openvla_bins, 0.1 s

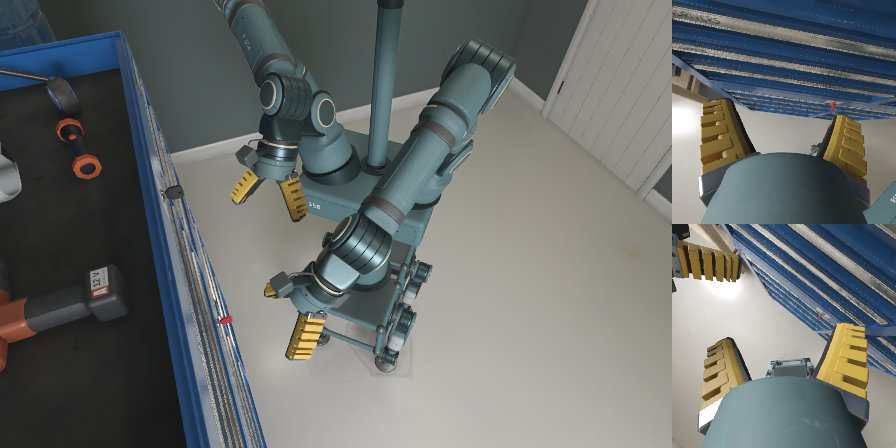R -120 -26 780, -20 93 31, -93 -28 23, 80. L -85 159 699, -62 67 41, -38 -71 60, 81. Camera 1866, 0 -65 -76

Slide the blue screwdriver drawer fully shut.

done
